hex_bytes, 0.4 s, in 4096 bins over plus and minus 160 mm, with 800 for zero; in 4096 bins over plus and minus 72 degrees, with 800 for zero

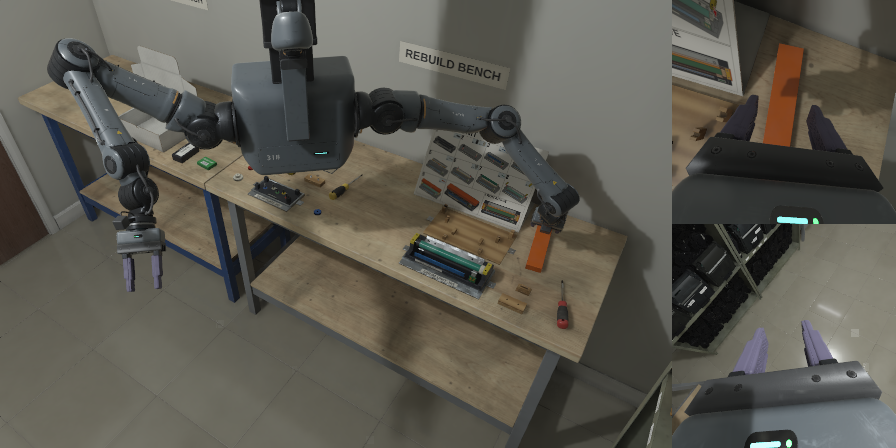R -444 892 786, 10 64 -76, -99 0 -13, 49. L 695 1232 1334, 25 80 54, 90 1 -43, 69. Base. Camera 1316, -1 67 74, 100 2 0

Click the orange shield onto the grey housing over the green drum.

8008008008008008007B87288089307FF8007FA43D800800800
